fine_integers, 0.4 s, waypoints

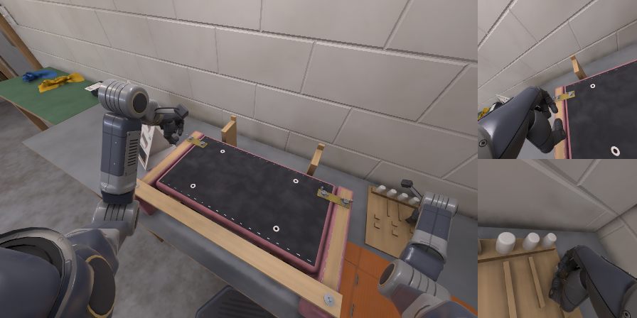R 506 -627 5, -1 0 -100, 40 -92 -1, 3, tips 18 33 106, 19 59 108, 6 44 67, -10 40 59, -21 39 54. L 520 280 302, 0 0 -100, -100 -1 0, 4, tips 18 -33 106, 18 -61 108, 6 -44 74, -10 -41 66, -22 -39 60. Base. Camera 111 12 699, 66 10 -75, 16 -99 0
50628,-62710,469,-30703,-6392,137,331,1802,3302,10610,1860,5900,10812,647,4365,6656,-959,3987,5901,-2106,3925,5351,51977,28048,30152,-22284,22115,16,414,1766,-3329,10602,1802,-6081,10755,602,-4405,7435,-959,-4057,6553,-2167,-3878,5958,0,0,0

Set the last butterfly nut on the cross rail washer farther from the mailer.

50690,-61744,2591,-30584,-6925,154,44,1832,3509,10453,1928,5479,10585,647,4469,6308,-1010,4132,5685,-2113,4059,5155,57422,22624,28528,-23810,20470,29,713,1764,-3027,10598,1806,-6336,10755,595,-4403,7391,-962,-4063,6473,-2150,-3872,5958,0,11,-3
